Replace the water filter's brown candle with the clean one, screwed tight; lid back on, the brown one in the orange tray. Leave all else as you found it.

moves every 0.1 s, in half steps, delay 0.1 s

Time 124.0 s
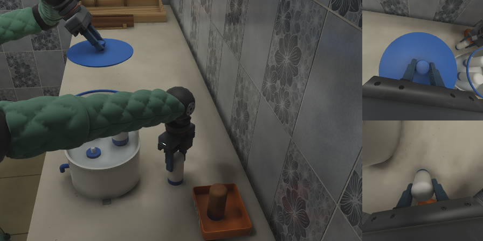C536 R498678438500600501561500579047e417582348 L435619512559581503504500400033e351629610

hold
hold
hold
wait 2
R498476500500498498500
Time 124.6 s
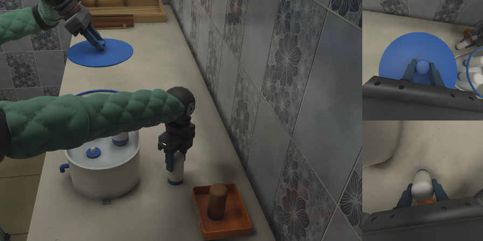C536 R498678438499600501561500579047e417582348 L435619512559581503504500400033e351629610

R496450500500496498500e502498506
R494418498500490498500e496486504
R490400498498482500500e492480502
R484388498498472500500
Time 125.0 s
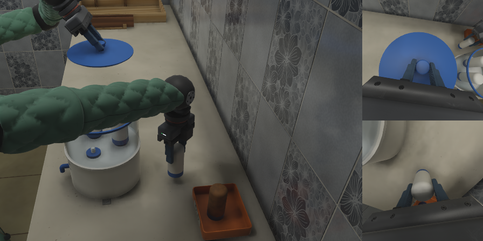C536 R497667438500600500557499582047e415579346 L435619512559581503504500400033e351629611

R480388498500466500500
R480386498500464500500
R480388498500464500500e490480504
R480390498500464500500e492484504
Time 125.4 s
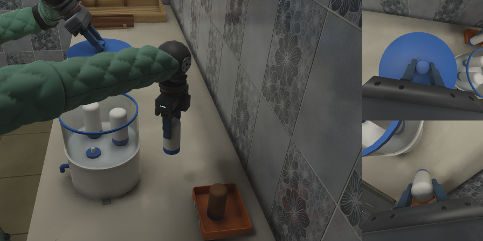C536 R494644438501600500535500594047e410570343 L435619512559581503504500400033e351629611

R478388497500464500500e492482506
R476390497500464500500e492478510
R472392497500462500500e492478508
R460410495500462500500e490484500
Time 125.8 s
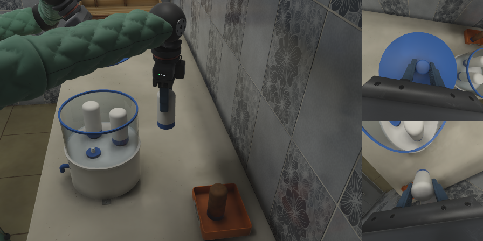C536 R490621437501600500509500600047e406564341 L435619512559581503504500400033e351629610

R444434491498464500500e488490488
R426462488500462500500
R412480488500462500500
R402492486500462500500
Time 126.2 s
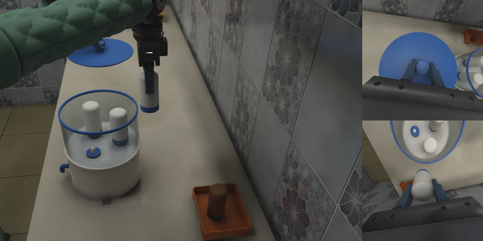C536 R477610435501600500481500598047e400560335 L435619512559581502504500400033e351629610

R400494488500462500500e483512458
R398496488500462502500e487518458
R400500488500464502500e487518462
R406504488500464500500e487516466
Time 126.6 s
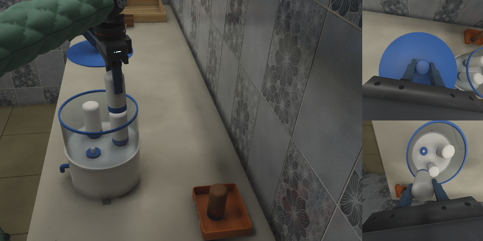C536 R456609432501600500455500589047e394561323 L435619512559581503504500400033e351629611

R416514488500464500500
R436538492500476502500
R458564495500488502500
R482582500e522536497
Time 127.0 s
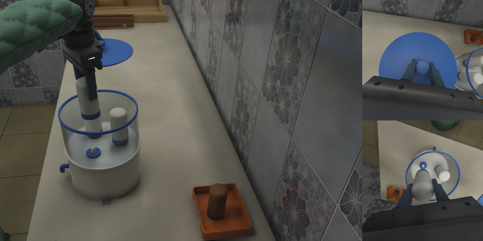C536 R441615430501600501437500578047e390564314 L435618512559581503504501400033e351629610

R494582502e526536503
R498570502e524530505
R496556500e520524506
R496546500e518520508
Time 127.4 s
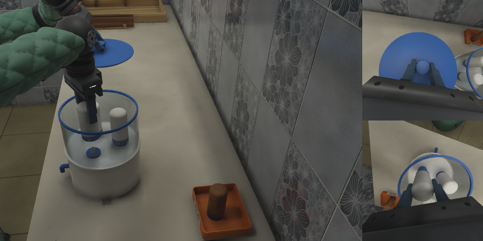C536 R440632430500600501437500577047e393571312 L435619512559581503504501400033e351629610

R496540502e518518510
R498522502
hold
hold
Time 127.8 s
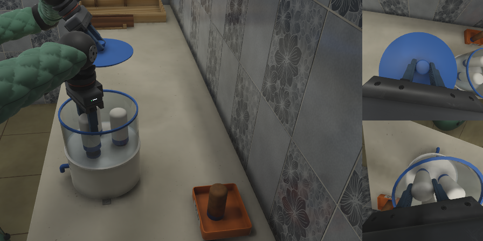C536 R440640430500600501437500577047e394574312 L435619512559581503504501400033e351629610

hold
hold
hold
R496496502
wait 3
R500498500
R500500500
R500504500
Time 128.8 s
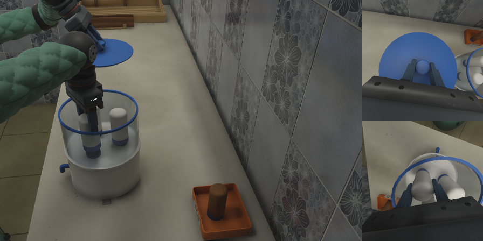C536 R440640430500600501437500577047e394574312 L435619512559581503504501400033e351629610

R498508502
R498508502
R496506500
R498506500
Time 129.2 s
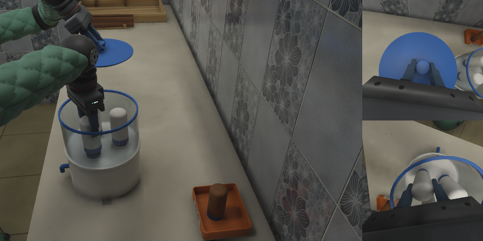C536 R440642430500600501437500577047e395574312 L435619512559581503504501400033e351629610

R498506500
R498502502
hold
hold
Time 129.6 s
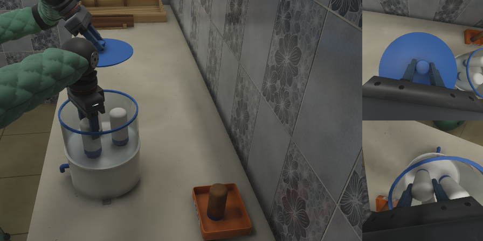C536 R440643430500600501437500577047e395575312 L435619512559581503504500400033e351629611

R498500500500546498500e506496512
R498500500500592500500
R498500500500616500500e498474518
R498500500500618500500
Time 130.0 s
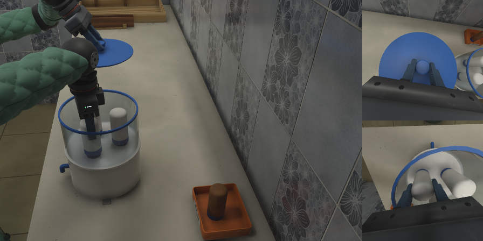C536 R440643430500600500474500596047e394573313 L435619512559581503504501400033e351629610

R498500500500616500500e498472520
R498500500500616500500
R498500500500616500500e495470522
R498500500502616500500
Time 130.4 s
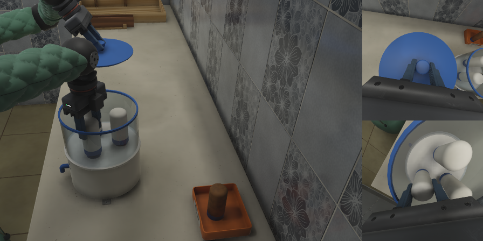C536 R440644430501600500554500584047e391565315 L435619512559581503504500400033e351629610

R498500500502616500500
R498500500502616500500e493464526
R498500500502616500500
R498500500502616500500
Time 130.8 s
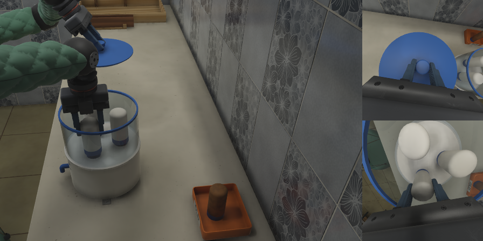C536 R441644430500600500599500516047e388557319 L435619512559581503504500400033e351629610

R498500500502616498500e487460534
R498500500502616498500
R498500500502616498500
R498500500502616498500
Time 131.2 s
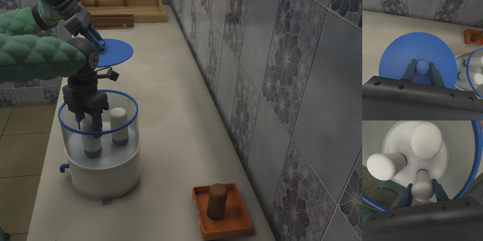C536 R441644430500600500578500437047e383547325 L435619512559581503504500400033e351629610

R498500500502616498500e483452552
R498500500502616498500
R498500500502614498500e493472538
R498500500502612498500e508496518
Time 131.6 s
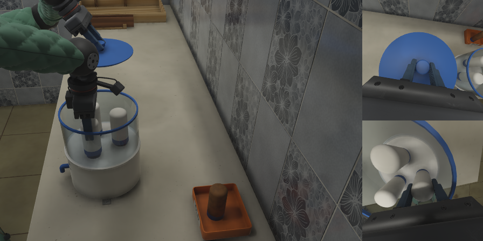C536 R441644430500600500504500400047e376535334 L435619512559581503504500400033e351629610

R498498500502614498500e514506508
R498498500502616498500e514508508
R498498500502616498500e514508508
R498498500502606498500e514508508
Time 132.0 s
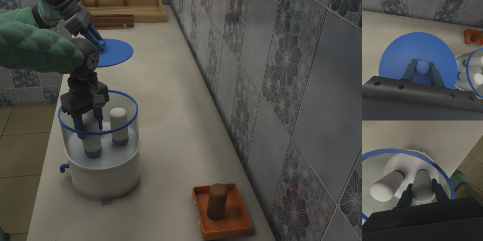C536 R440644430500600500429500430047e376533335 L435619512559581503504500400033e351629610

R498498500502566498500e514508508
R498498500500526498500
hold
hold
